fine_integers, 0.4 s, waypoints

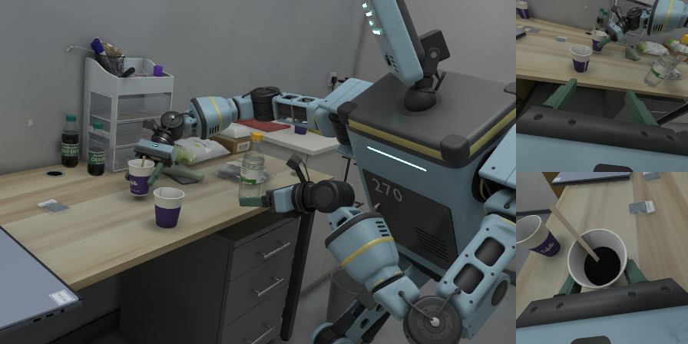R 544 -560 62, 64 48 -60, 60 -80 0, 61. L 399 -191 135, 26 -90 -35, -96 -27 -1, 88. Camera 1060 691 547, -57 -77 -30, -82 55 14
54379,-56033,6168,-24454,-8145,-12263,6084,39865,-19078,13494,16954,-12910,11879,8799

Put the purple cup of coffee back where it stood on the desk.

56712,-56892,4331,-25113,-7020,-12632,5974,39852,-19064,13501,16950,-12909,11882,8799
